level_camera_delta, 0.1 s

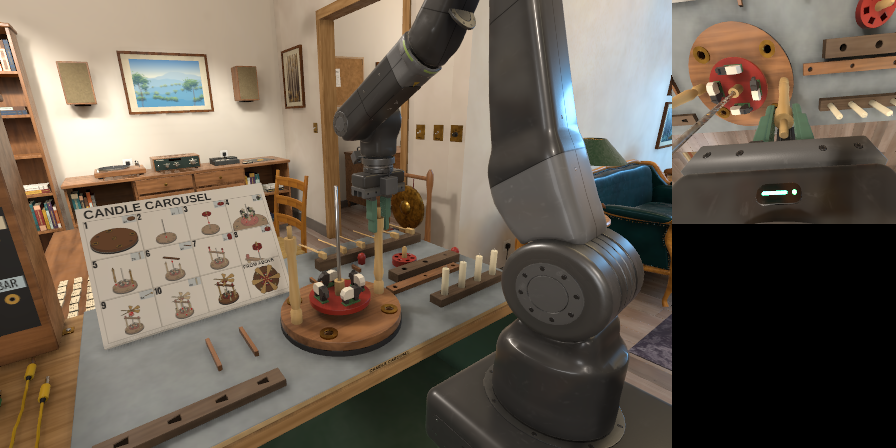R 86 250 759, 0 100 0, 84 0 54, 23. Base. Camera 1319, -1 31 95, 100 4 0

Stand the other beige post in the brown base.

R500501500500500500517 B500500500
